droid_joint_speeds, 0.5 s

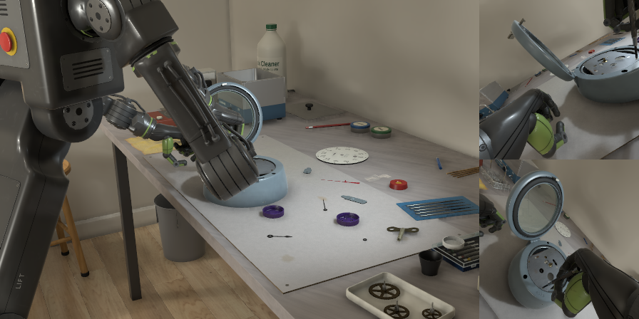R joints 11 31 -47 132 -9 -96 60, 369 -142 116, 8 -5 -100, 98 -16 9, 0, tips 18 35 106, 19 52 108, 6 45 63, -10 43 55, -22 42 50. L joints 49 41 -97 99 -13 -25 92, 449 53 26, 16 -33 -93, -83 46 -31, 3, tips 17 -34 107, 18 -60 107, 6 -43 74, -10 -40 66, -21 -39 59. Torso joints 472. Base. Camera -620 -997 554, 73 60 -33, 62 -78 -4

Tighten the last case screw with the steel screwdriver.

[0.03, -0.10, -0.02, -0.02, -0.10, -0.17, 0.03, 1.00, 0.000, 0.000, 0.000, 0.000, 0.000, 0.000, 0.000, 0.000, 0.000, 0.000, 0.000, 0.000, 0.000, 0.000, 0.000, 0.00, 0.00, 0.00, 0.00, 0.00, 0.00, 0.00, 0.97, 0.000, 0.000, 0.000, 0.000, 0.000, 0.000, 0.000, 0.000, 0.000, 0.000, 0.000, 0.000, 0.000, 0.000, 0.000, 0.000, 0.000, 0.000, 0.000]
